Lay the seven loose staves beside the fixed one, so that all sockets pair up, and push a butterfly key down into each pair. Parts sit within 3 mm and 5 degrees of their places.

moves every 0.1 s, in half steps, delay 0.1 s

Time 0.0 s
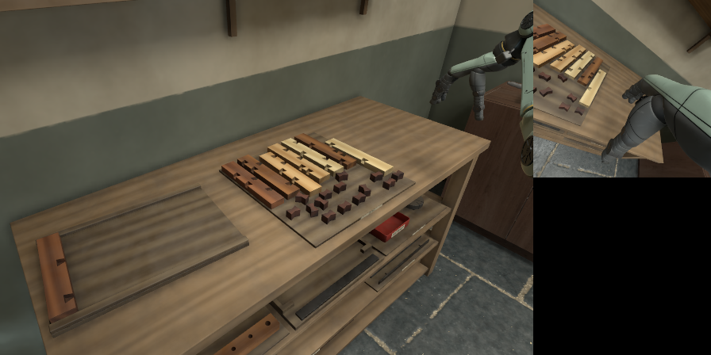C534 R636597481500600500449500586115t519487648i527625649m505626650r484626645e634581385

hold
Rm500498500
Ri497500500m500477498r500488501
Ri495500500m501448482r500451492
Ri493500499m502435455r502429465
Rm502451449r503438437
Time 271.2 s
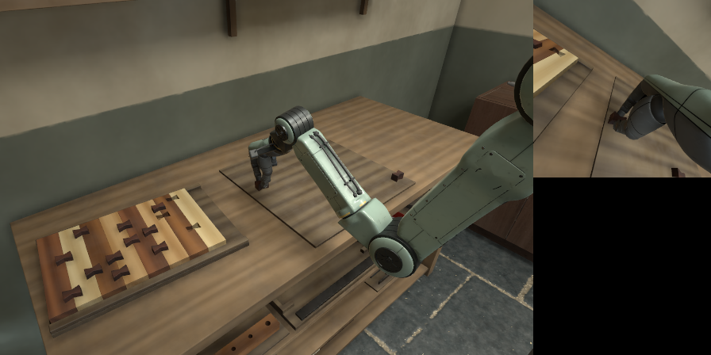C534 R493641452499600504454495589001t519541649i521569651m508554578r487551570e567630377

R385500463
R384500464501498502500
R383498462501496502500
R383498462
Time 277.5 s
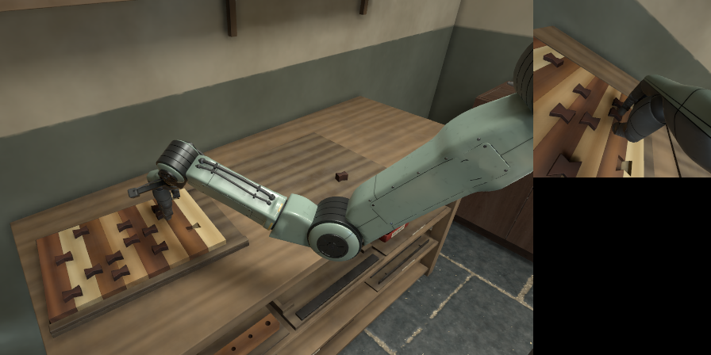C534 R433646426494600507450491586008t520537648i521576650m508553589r487549579e534614372

R570476533500504500500
R596492545499506498500
R608500550
R611502551499504498500
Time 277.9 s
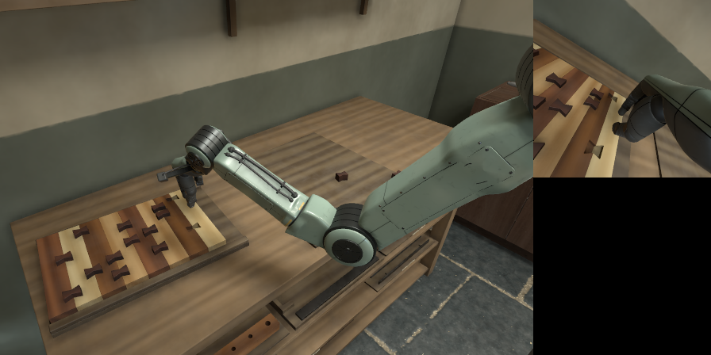C534 R450641434494600507453491588008t520537648i521576650m508553589r487549579e542620374

R610502549499506498500
R610502549499506498500
R611500551499506498500
R611500551498506497500
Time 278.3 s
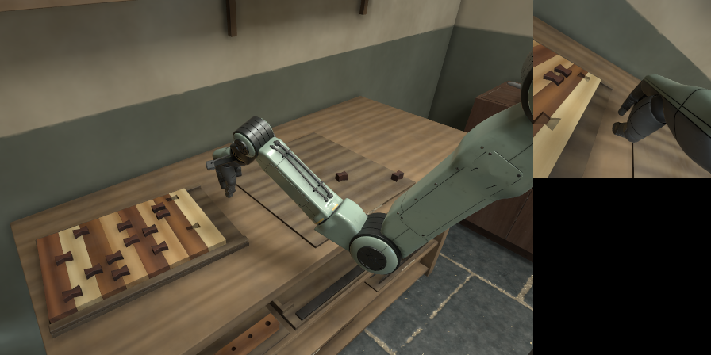C534 R475642445494600506456492589008t520537648i521576650m508553589r487549579e557627375

R610502549500506496500
R610502549501506497500
R610500549499506498500
R610500549499506498500
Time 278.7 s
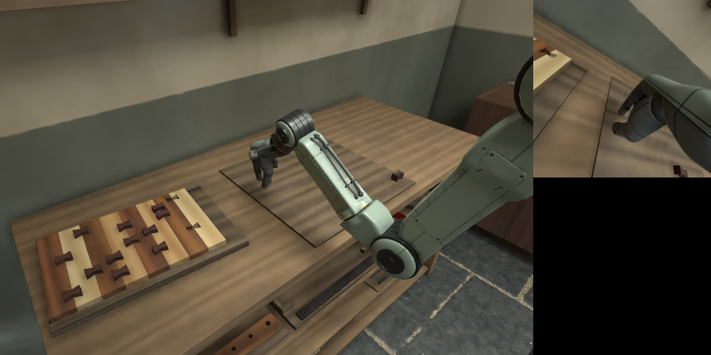C534 R500642456496600506460493591008t520537648i521576650m508553589r487549579e570631376

R608500550499506498500
R608500550499506498500
R609500547501506497500
R607500548501506497500
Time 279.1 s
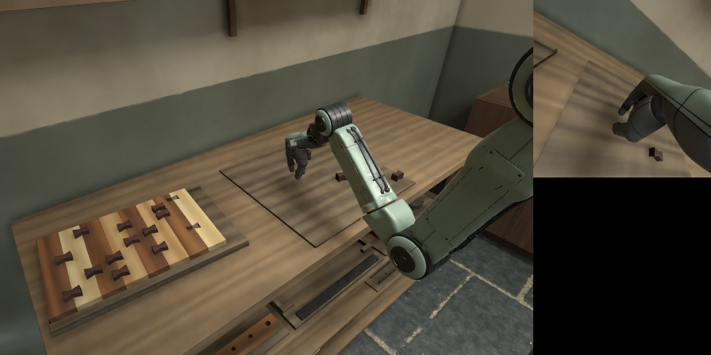C534 R524642467496600505464494593008t520537648i521576650m508553589r487549579e579633377

R608500550499504498500
R608500550499504498500
R607504548501506497500
R597508543501506497500
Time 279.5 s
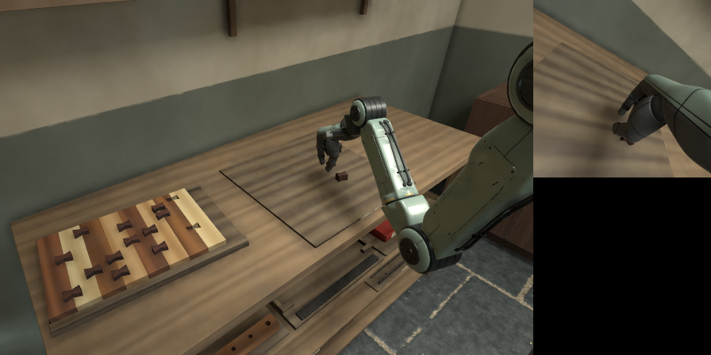C534 R549642478497600505467495594008t520537648i521576650m508553589r487549579e586633380

R562516526499504498500
R526522513
R508522505
R505518501
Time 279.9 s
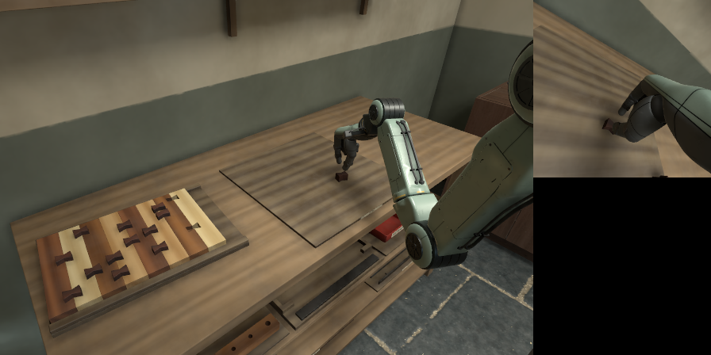C534 R561646484498600504469495595008t520537648i521576650m508553589r487549579e590633381

R505512501
R503508501
hold
hold
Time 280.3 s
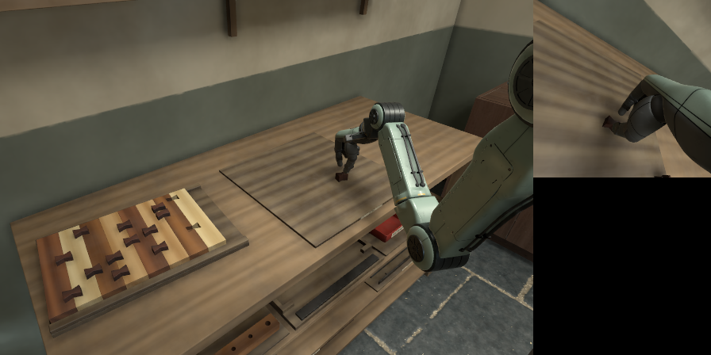C534 R562648484498600504469495595008t520537648i521576650m508553589r487549579e590633380

hold
R501512497
R502524496500502500500
R501528497
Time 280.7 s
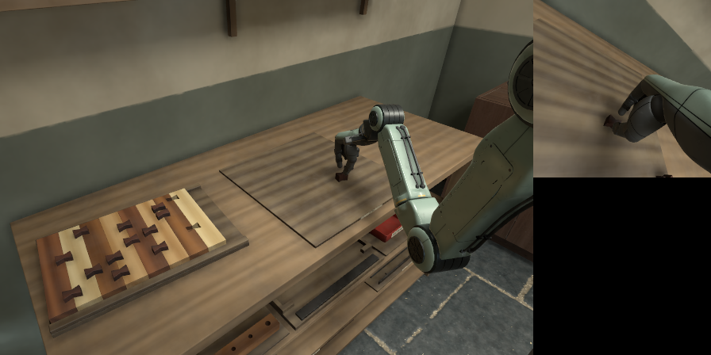C534 R562650483498600504469495595008t520537648i521576650m508553589r487549579e590634379

R499524498
R500516500
R500508500t500501500i500498500
R500504500t500504500i501495500
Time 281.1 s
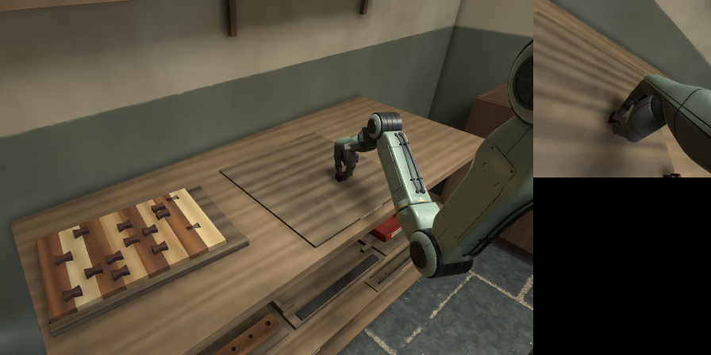C534 R562655483498600504470495595008t520537648i521576650m508553589r487549579e591634377

hold
Rt500504500i501495500
Rt499504500i500495500
Rt500499500i500499500
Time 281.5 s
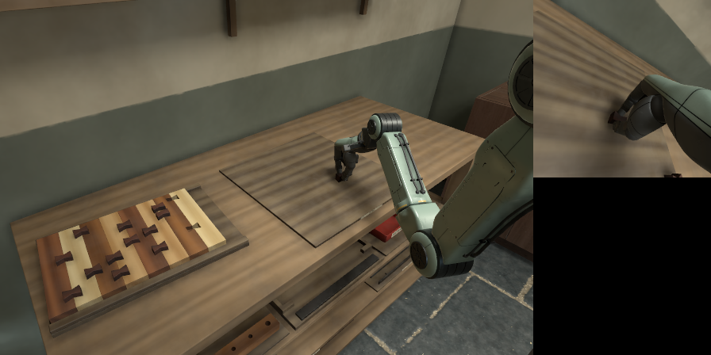C534 R562655483498600504470495595002t520540649i522571650m508553589r487549579e591634376

Rt500503499i500496498m500500499r500500499
Rt501506498i501494498m500500496r500500496
R500498500i501495498
R500486500t501507499i501495499m500500496r500500496
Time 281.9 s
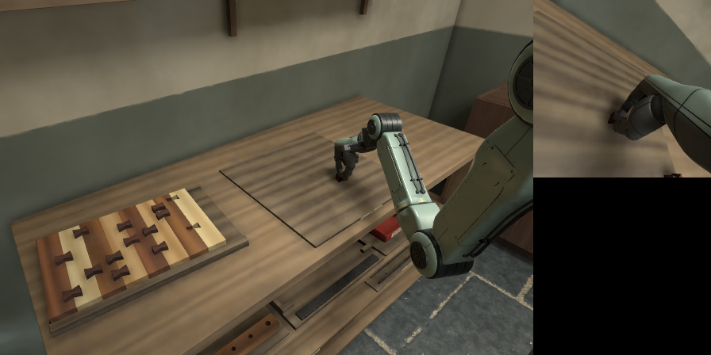C534 R562655483498600504470495595001t520540648i522569650m508553587r487549577e591634376

R500470500m500500496r500500497
R496448498m500500496r500500497
R484434496500498500500i501494498m500500496r500500497
R441448486500496500500m500500496r500501497
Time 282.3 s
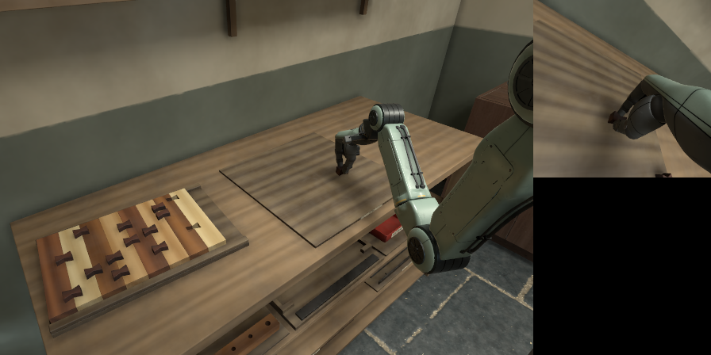C534 R561646483498600505470495595001t520541649i522570650m508553582r487549573e590634379

R400474476499496498500
R378490470499494498500
R372498468500494500500m500501498r500501498
R374500467501494502500
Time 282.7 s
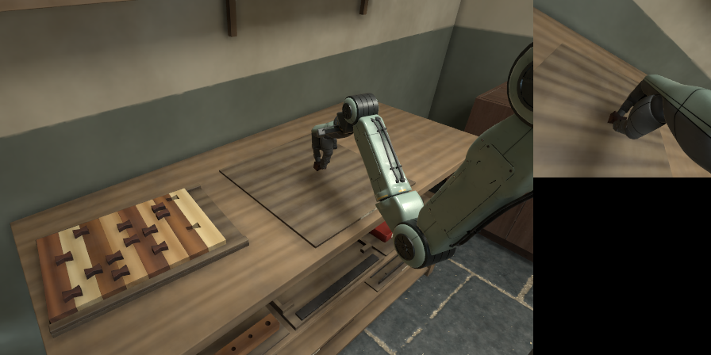C534 R539641477499600505466495594001t520541649i522570650m508553579r487550571e584632382

R377498468499494503500
R377500468498492501500
R374500467500492500500
R374500467501494502500
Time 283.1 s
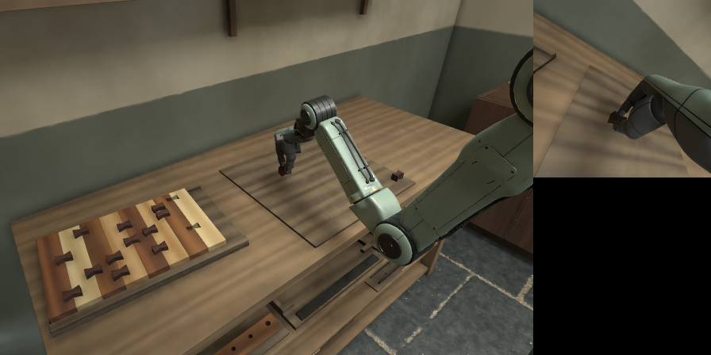C534 R511641470499600504461496592001t520541649i522569650m508554578r487551569e573630383

R375500469501494502500
R375500469501494502500
R377500468499494503500
R377500468499494503500
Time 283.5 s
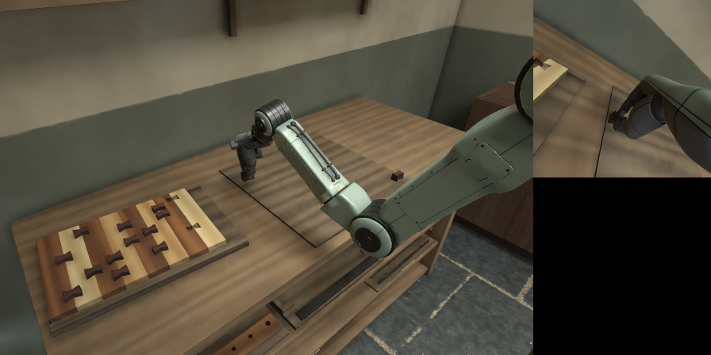C534 R482641463499600505457495590001t520541649i522569650m508554578r487551569e559625385

R375498469501494502500
R375498469501492502500
R376500471501492502500
R381500471501494502500
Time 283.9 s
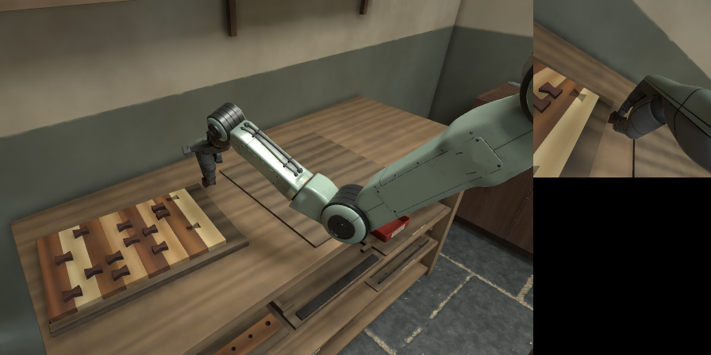C534 R454641456499600504453495588001t520541649i522569650m508554578r487551569e543616386

R389500473499496503500
R422508481499496503500
R461518493
R483520498
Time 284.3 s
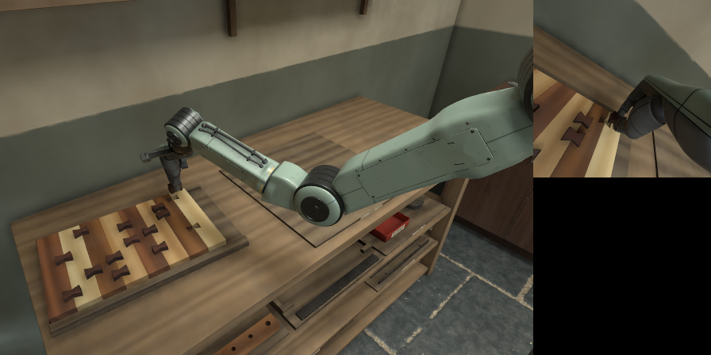C534 R433642450499600504450496586001t520541649i522569650m508554578r487551569e529605386

R491516501
R493510500
R496506500
R498502501
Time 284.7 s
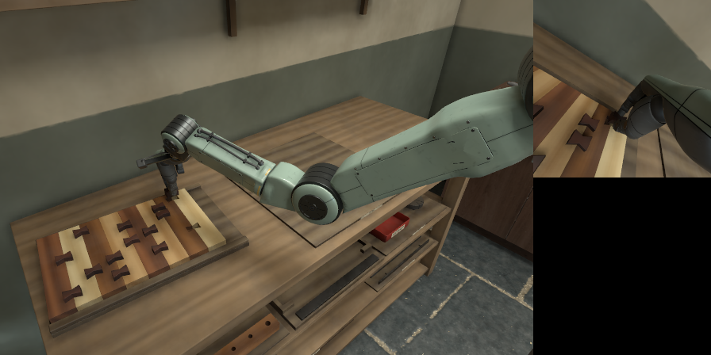C534 R431646450498600504450495586001t520541649i522569650m508554578r487551569e527603386

R500502500
hold
hold
hold
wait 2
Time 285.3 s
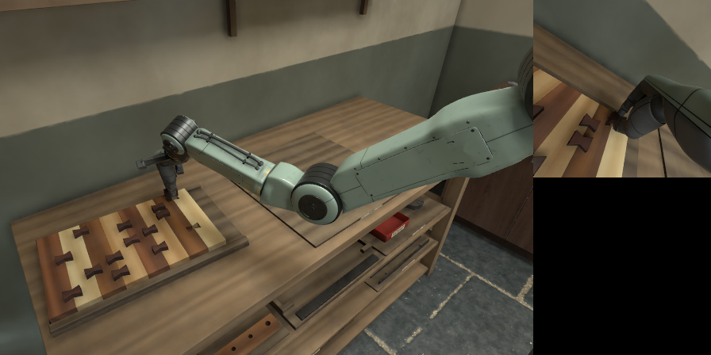C534 R430646450498600504450495586001t520541649i522569650m508554578r487551569e527603386

R500504500499500498500
R500508500496500498500
R498508501
R501508502
R500506500
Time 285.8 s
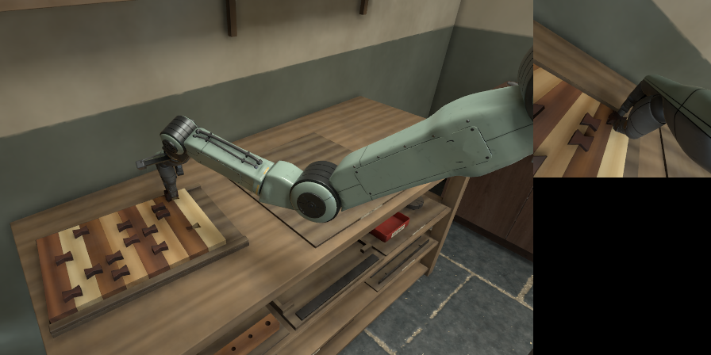C534 R430647450499600502450497586001t520541649i522569650m508554578r487551569e526602386

R500506500
R500508500
R502510499
hold
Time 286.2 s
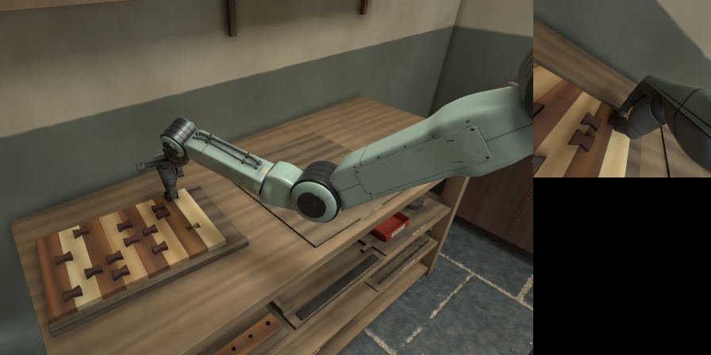C534 R430649450499600502450497586001t520541649i522569650m508554578r487551569e527603386

R500500500
hold
hold
Rt501503499i500497499
Rt499500500i500499500
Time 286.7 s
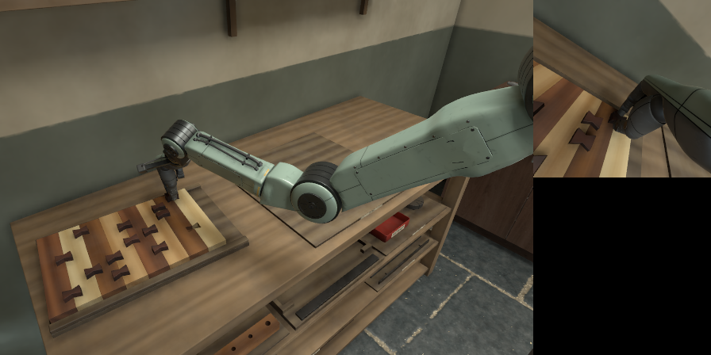C534 R430650450499600503450497586001t520541649i522569650m508554578r487551569e527603386

Rt500499500i500501500
hold
Rt500499500i500501500
Rt500499500i500502500
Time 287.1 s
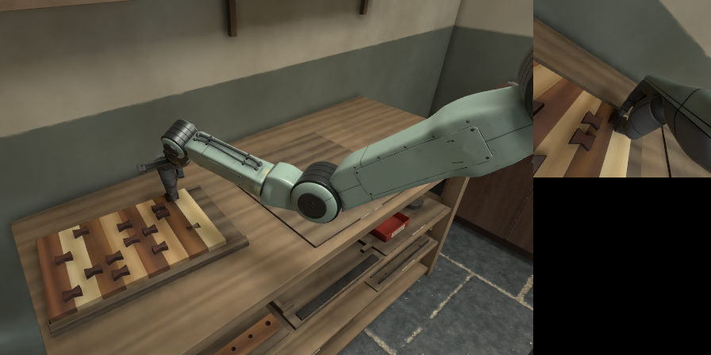C534 R430650450499600503450497586003t519540649i522571650m508554578r487551569e527603386

Rt500495500i499505500
Rt500496500i499504500m500500501r500500501
Rt500498500m500499506r500499505
Rm500500505r500499506
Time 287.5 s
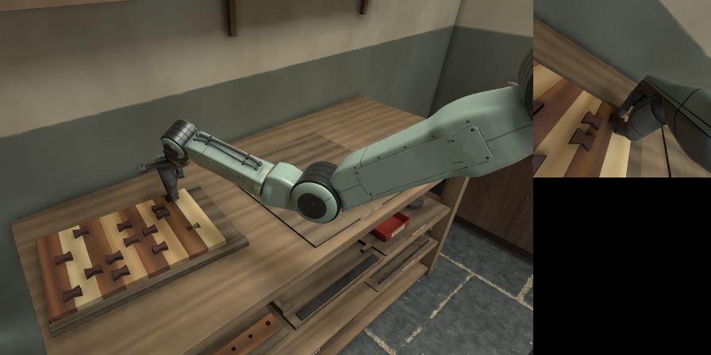C534 R430650450499600503450497586009t519536649i521575650m508554578r487551569e527603386

Rm500499508r500499507
Rm500499506r500499506
hold
Rm500500503
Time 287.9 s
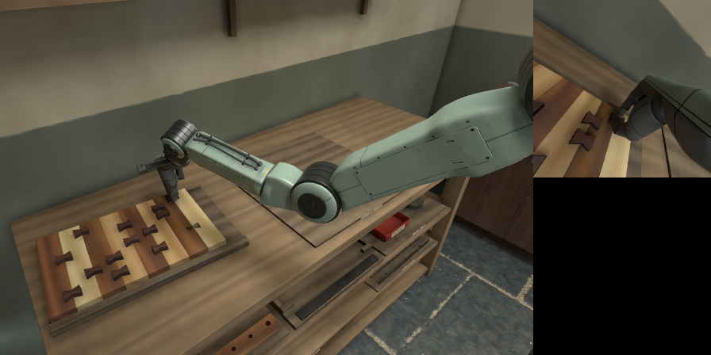C534 R430650450499600503450497586008t519536649i521575650m508553586r487549577e527603386

Rr500500501
R500496500m500500502
R500488500
R504484495
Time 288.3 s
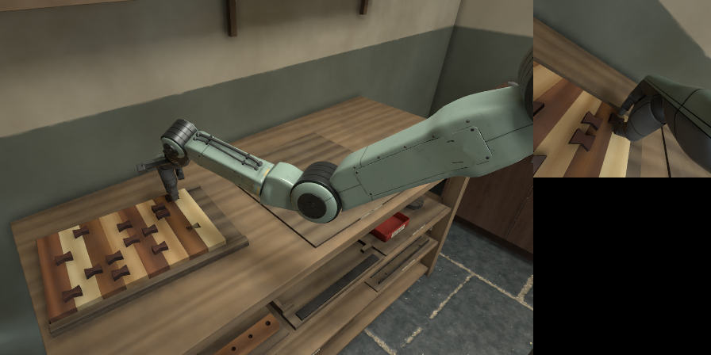C534 R430649450499600503450497586008t519536649i521575650m508552589r487549579e527603386

R511488487
R515496482
R514500480
R511506484
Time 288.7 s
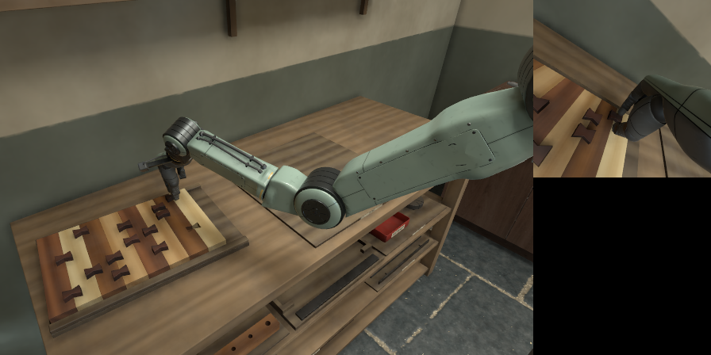C534 R433647447498600503450497586008t519536649i521575650m508552590r487549579e528605385

R505508492
R500508500
hold
Ri500501500
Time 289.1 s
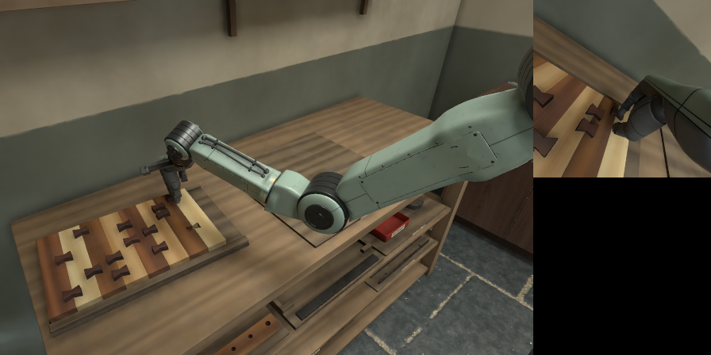C534 R434648446498600503450497586008t519536649i521575650m508552590r487549579e530607383

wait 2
R500492500i499502500
R504482500
R524470505i500501500
R548466511500498500500
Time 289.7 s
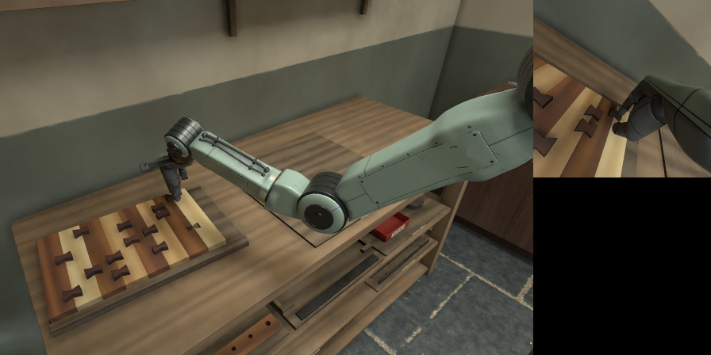C534 R435645446499600503450497586009t519536649i521576650m508552590r487549579e530607384

R584478520
R611492527i500499500
R624500529499498498500
R624502529
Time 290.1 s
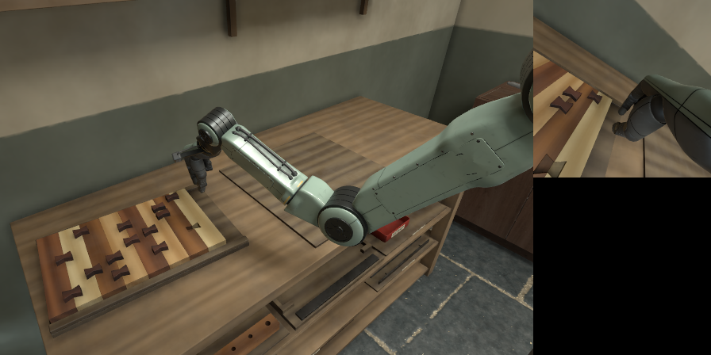C534 R455641450498600503449496586009t519536649i521576650m508552590r487549579e541616384

R624502529500498500500
R624500529
R626500528501498497500
R624500529
